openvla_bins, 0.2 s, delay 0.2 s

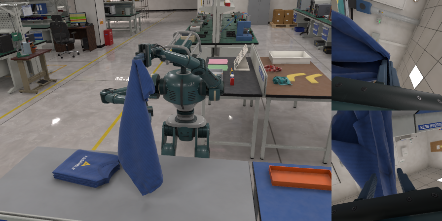R -117 57 1573, 14 51 -85, 99 -9 11, 50. L -137 -239 1325, -35 37 -86, -3 -92 -38, 2. Base. Camera 1875, -4 -91 -41

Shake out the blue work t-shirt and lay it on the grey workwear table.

130 130 123 127 132 129 115 128 128 128 128 128 128 0 128 128 128
